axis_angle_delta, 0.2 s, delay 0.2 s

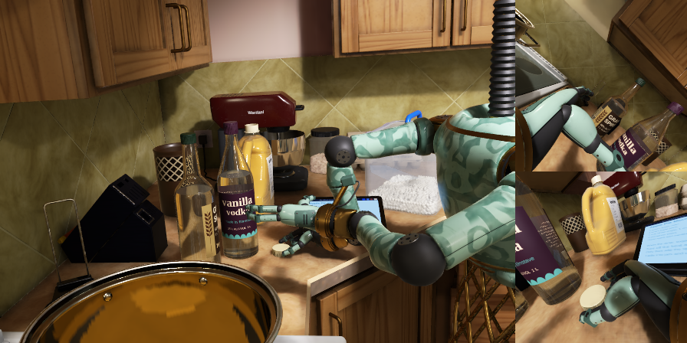R 435 -317 931, 91 2 -40, 2 -100 0, 42, tips 13 3 105, 13 79 106, 5 37 62. L 455 -121 1120, 31 -95 0, -95 -31 0, 81, tips 13 31 89, 18 -110 90, 4 -110 91. Camera 514 840 1448, -2 -97 -26, -100 4 -7

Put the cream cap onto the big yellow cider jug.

right position: 0.3 0.0 -0.4; rotation: 0.47 0.87 0.16 0.1; gripper: 3.6; thumb: 0.0 -0.3 0.0; index: 0.0 -0.2 -0.1; middle: 0.0 0.0 0.1
left position: 0.0 0.0 0.0; thumb: 0.0 0.0 0.0; index: 0.0 0.0 -0.1; middle: 0.0 0.0 0.1
